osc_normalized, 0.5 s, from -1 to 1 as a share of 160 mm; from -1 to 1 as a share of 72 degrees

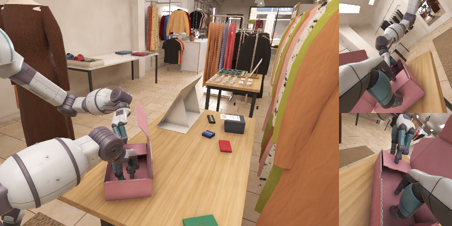R 737 -81 23, 8 -3 -100, 35 94 0, 21, tips 20 29 153, 22 87 154, 8 54 93. L 693 62 85, 26 -36 -90, -8 92 -39, 30, tips 21 -22 153, 22 -91 155, 9 -54 93. Base. Camera 885 -743 581, 0 92 -38, 100 1 4

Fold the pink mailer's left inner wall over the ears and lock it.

[0.000, 0.000, 0.000, 0.000, 0.000, 0.000, 0.68, 0.000, 0.000, 0.000, 0.000, -0.006, 0.001, 0.000, 0.000, 0.000, 0.004, 0.016, -0.079, 0.147, 0.030, 0.032, 0.67, 0.006, -0.048, -0.006, 0.010, 0.039, -0.010, 0.001, -0.001, -0.011, 0.000, 0.000, 0.000]
